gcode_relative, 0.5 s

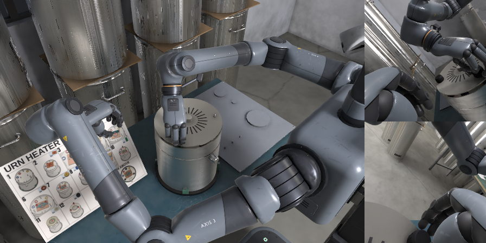R 430 200 290, 0 0 -100, -78 63 0, 32, tips 17 20 124, 26 69 125, 6 69 125, -13 40 67. L 523 368 372, 10 -33 -94, -26 90 -35, 20, tips 17 -29 123, 25 -65 125, 6 -65 124, -14 -66 121. Base. Camera -51 625 991, 52 -48 -70, -67 -74 0

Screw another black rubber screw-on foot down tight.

T1 G91 G1 X-0.6 Y0.3 Z-0.1 A0.3 B-0.1 C-10.2 S10.5
T1 M100 (thumb) 0.5 8.6 -1.5
T1 M100 (index) -0.4 -4.3 -0.5
T1 M100 (middle) 0.0 -5.5 -1.9
T1 M100 (ring) 0.0 0.1 -4.2
T2 G91 G1 X0.0 Y0.0 Z0.0 A0.0 B0.0 C0.0 S20.1
M100 (base) 0.1 0.0 -0.1
